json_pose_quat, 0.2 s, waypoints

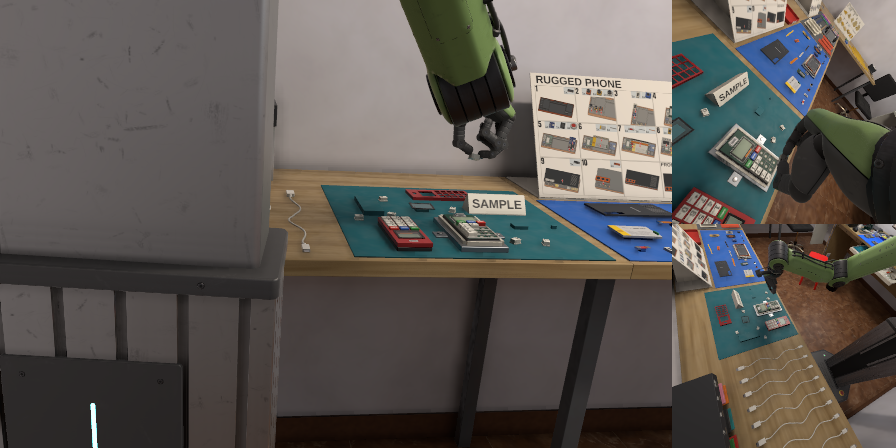R 474 -420 143, -19 18 -96, 13 -97 -21, 4, tips 17 33 107, 18 59 108, 7 45 64, -10 42 57. Base. Camera -575 -152 355, 95 -4 -31, -2 -100 7
{"arm": {"position": [0.474, -0.420, 0.143], "rotation": [0.098, -0.988, -0.075, 0.091], "gripper": 0.004, "thumb": [0.017, 0.033, 0.107], "index": [0.018, 0.059, 0.108], "middle": [0.007, 0.045, 0.064], "ring": [-0.010, 0.042, 0.057]}, "base": [0.000, 0.000, 0.000]}

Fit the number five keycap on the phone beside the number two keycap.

{"arm": {"position": [0.468, -0.424, 0.107], "rotation": [0.095, -0.990, -0.071, 0.082], "gripper": 0.000, "thumb": [0.018, 0.038, 0.104], "index": [0.019, 0.054, 0.106], "ring": [-0.010, 0.042, 0.058]}}
